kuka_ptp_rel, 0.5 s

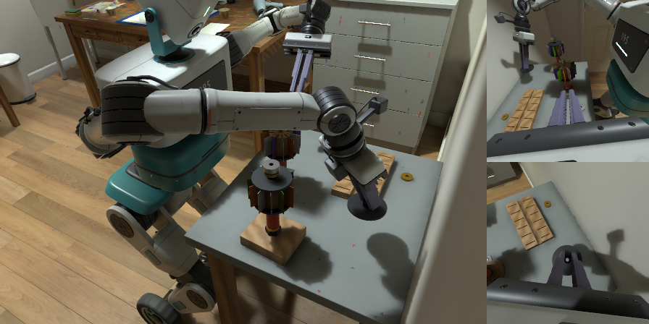R joints 126 22 -126 79 -47 55 -14, 589 -68 113, 25 34 -91, 81 -59 0, 17. L joints 121 94 -97 131 -38 65 -43, 316 176 184, 14 -82 -55, -98 -17 0, 8. Torso joints 201. Base. Camera 686 -653 652, -44 65 -61, 85 51 -7

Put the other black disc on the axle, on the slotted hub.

R: PTP_REL {A1 16.20, A2 1.75, A3 3.80, A4 15.26, A5 3.73, A6 3.74, A7 13.50}
R: GRIP(0.0)
L: PTP_REL {A1 0.03, A2 -0.03, A3 0.03, A4 -0.02, A5 0.02, A6 0.02, A7 0.05}
L: GRIP(9.0)
